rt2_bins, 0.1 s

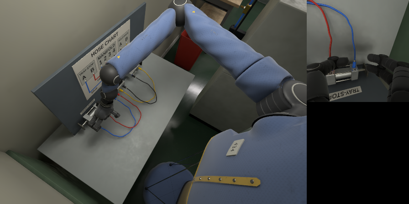R 701 2 138, 11 29 -95, -2 96 29, 46, tips 0 -35 159, 15 33 160, -15 33 160. Base. Camera 383 207 1011, 13 -49 -86, -86 -49 15

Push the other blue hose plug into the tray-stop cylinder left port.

0 114 130 139 125 119 127 178 128 128 128 128 128 128 128 128 128 128 128 128
